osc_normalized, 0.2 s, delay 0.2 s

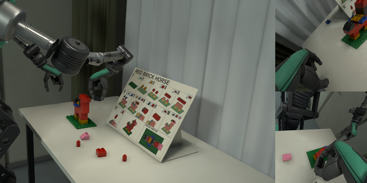R 452 -78 160, -1 1 -100, -67 74 1, 15, tips 15 25 124, 16 66 125, 7 45 63, -10 42 56, -22 42 51. L 351 274 107, 0 0 -100, -98 19 0, 28, tips 15 -17 124, 15 -77 125, 7 -44 74, -10 -40 66, -21 -39 60. Camera -11 -1219 537, 48 83 -27, 87 -49 6

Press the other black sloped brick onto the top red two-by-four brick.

[-0.022, 0.124, 0.076, 0.002, -0.004, 0.379, 0.99, 0.000, 0.000, 0.000, 0.000, 0.000, 0.000, 0.000, 0.000, 0.000, 0.000, 0.000, 0.000, 0.000, 0.000, 0.000, 0.000, 0.000, 0.000, 0.000, 0.000, 0.000, 0.42, 0.000, 0.000, 0.000, 0.000, 0.000, 0.000, 0.000, 0.000, 0.000, 0.000, 0.000, 0.000, 0.000, 0.000, 0.000]
